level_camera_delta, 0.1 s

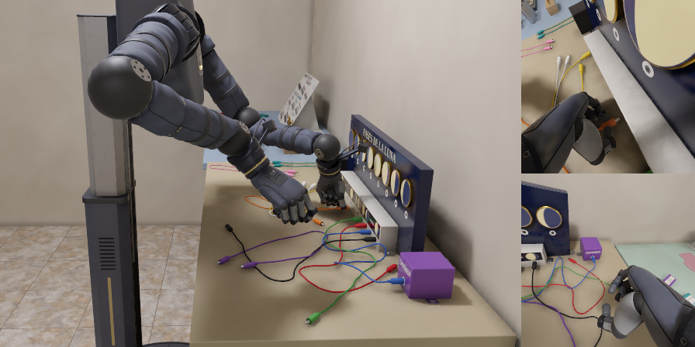R 82 420 1026, 21 94 27, 81 -1 -59, 10, tips 18 29 107, 17 65 108, 6 43 74, -10 40 66, -22 39 59. L 252 548 1415, 29 92 -26, 5 -29 -96, 0, tips 17 -37 105, 19 -57 107, 6 -45 63, -10 -43 56, -22 -42 51. Base. Camera 558, 1 30 96, 100 -2 0

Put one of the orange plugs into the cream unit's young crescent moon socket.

R500500500500500500501t500500500i500500500m500500500r500500500l500500500 L507500501500500500500t505478485i505522483m500501500r500500500l501500500 B500500500
